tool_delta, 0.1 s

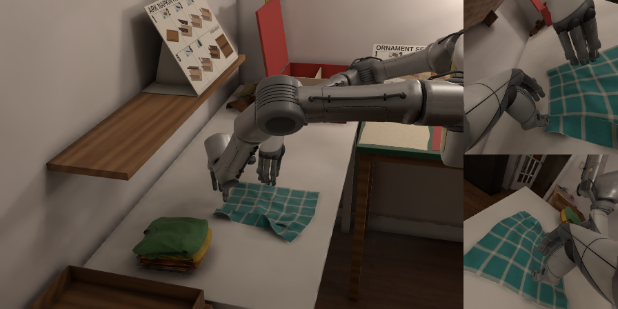R 103 817 1464, -2 100 -2, -38 -3 -92, 40, tips 14 23 134, 25 79 135, 7 79 135, -11 80 131. L -51 819 1385, -1 100 4, 11 4 -99, 40, tips 14 -23 134, 25 -79 135, 7 -79 135, -11 -80 132. Base. Camera 888, -2 45 89, 100 4 0

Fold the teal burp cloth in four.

R533514502499501499501t500500500i500500500m500500500r500500500 L506491501500501512501t500500500i500500500m500500500r500499499 B500500500
